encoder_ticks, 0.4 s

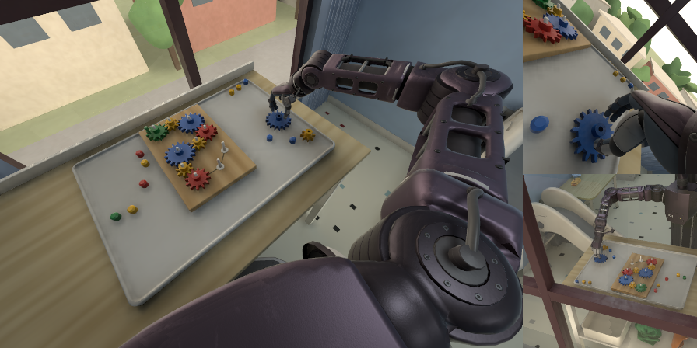R joints 86 65 -98 95 76 -43 19, 549 -292 52, -1 0 -100, 96 29 -1, 38, tips 13 13 105, 20 64 106, 5 64 105, -8 34 55, -18 33 50. Torso joints 547. Base. Camera 113 -31 493, 47 -21 -86, -41 -91 0
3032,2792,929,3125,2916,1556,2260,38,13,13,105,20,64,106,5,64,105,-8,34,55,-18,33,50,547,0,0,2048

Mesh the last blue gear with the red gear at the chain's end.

3008,2786,925,3119,2895,1580,2273,23,13,20,105,20,55,106,5,56,105,-9,34,55,-18,33,50,547,0,0,2048
